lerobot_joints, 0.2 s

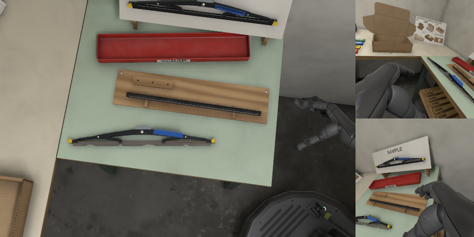R joints 1 11 -22 141 -9 -81 96, 407 -106 191, 56 64 -54, 68 -72 -15, 96, tips 15 -12 123, 21 106 124, 4 106 125, -13 107 122, -28 104 102. L joints -29 20 39 138 55 -57 42, 328 345 169, 51 -59 -63, -80 -60 -8, 96, tips 15 12 123, 21 -106 124, 4 -106 125, -13 -107 122, -28 -104 102. Torso joints 337. Base. Camera 442 292 1272, 17 -17 -97, -69 -72 0
{"right_j1.pos": 0.8, "right_j2.pos": 10.9, "right_j3.pos": -21.6, "right_j4.pos": 141.0, "right_j5.pos": -8.8, "right_j6.pos": -81.4, "right_j7.pos": 95.6, "right_grip.pos": 100, "right_thumb_x.pos": 14.9, "right_thumb_y.pos": -12.0, "right_thumb_z.pos": 123.1, "right_index_x.pos": 21.1, "right_index_y.pos": 105.6, "right_index_z.pos": 124.2, "right_middle_x.pos": 3.9, "right_middle_y.pos": 106.3, "right_middle_z.pos": 125.3, "right_ring_x.pos": -12.6, "right_ring_y.pos": 106.7, "right_ring_z.pos": 121.6, "right_little_x.pos": -28.2, "right_little_y.pos": 104.3, "right_little_z.pos": 102.2, "left_j1.pos": -29.4, "left_j2.pos": 19.5, "left_j3.pos": 38.7, "left_j4.pos": 137.9, "left_j5.pos": 55.0, "left_j6.pos": -56.9, "left_j7.pos": 42.4, "left_grip.pos": 100, "left_thumb_x.pos": 15.0, "left_thumb_y.pos": 12.0, "left_thumb_z.pos": 123.1, "left_index_x.pos": 21.1, "left_index_y.pos": -105.6, "left_index_z.pos": 124.2, "left_middle_x.pos": 4.0, "left_middle_y.pos": -106.2, "left_middle_z.pos": 125.3, "left_ring_x.pos": -12.6, "left_ring_y.pos": -106.9, "left_ring_z.pos": 121.5, "left_little_x.pos": -28.2, "left_little_y.pos": -104.4, "left_little_z.pos": 102.2, "t1.pos": 337.0, "forward.pos": 0.0, "left.pos": 0.0, "turn_left.pos": 0.0}

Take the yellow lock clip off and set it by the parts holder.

{"right_j1.pos": 0.7, "right_j2.pos": 11.0, "right_j3.pos": -21.3, "right_j4.pos": 141.0, "right_j5.pos": -8.5, "right_j6.pos": -81.3, "right_j7.pos": 95.6, "right_grip.pos": 100, "right_thumb_x.pos": 14.9, "right_thumb_y.pos": -12.0, "right_thumb_z.pos": 123.1, "right_index_x.pos": 21.1, "right_index_y.pos": 105.6, "right_index_z.pos": 124.3, "right_middle_x.pos": 3.9, "right_middle_y.pos": 106.3, "right_middle_z.pos": 125.3, "right_ring_x.pos": -12.6, "right_ring_y.pos": 106.7, "right_ring_z.pos": 121.6, "right_little_x.pos": -28.2, "right_little_y.pos": 104.3, "right_little_z.pos": 102.2, "left_j1.pos": -29.3, "left_j2.pos": 19.4, "left_j3.pos": 38.5, "left_j4.pos": 138.1, "left_j5.pos": 54.6, "left_j6.pos": -57.0, "left_j7.pos": 42.6, "left_grip.pos": 100, "left_thumb_x.pos": 15.0, "left_thumb_y.pos": 11.9, "left_thumb_z.pos": 123.1, "left_index_x.pos": 21.1, "left_index_y.pos": -105.6, "left_index_z.pos": 124.2, "left_middle_x.pos": 4.0, "left_middle_y.pos": -106.2, "left_middle_z.pos": 125.3, "left_ring_x.pos": -12.6, "left_ring_y.pos": -106.9, "left_ring_z.pos": 121.5, "left_little_x.pos": -28.2, "left_little_y.pos": -104.4, "left_little_z.pos": 102.2, "t1.pos": 337.0, "forward.pos": -9.9, "left.pos": 38.1, "turn_left.pos": -3.3}
